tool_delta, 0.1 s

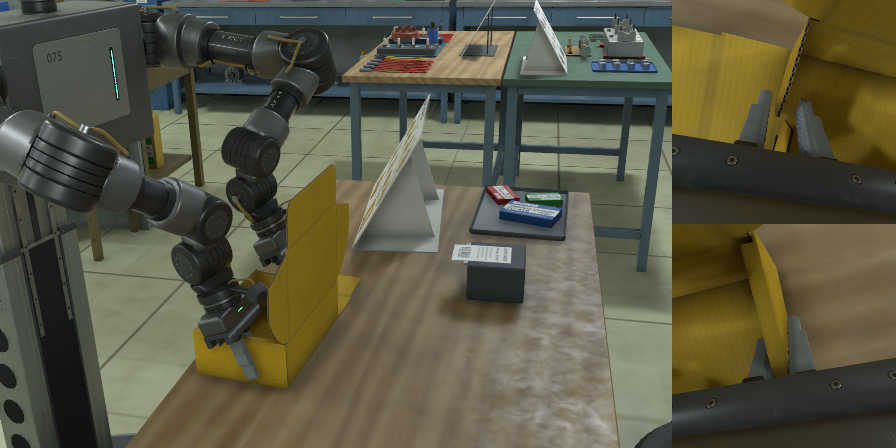R -157 700 1108, 34 93 -12, -34 0 -94, 9. L -84 667 1344, 42 90 -15, -33 0 -94, 26. Base. Camera 726, -1 37 93, 100 3 0

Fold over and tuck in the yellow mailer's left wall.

R496501513500502500498 L504490456501497500492 B500500500
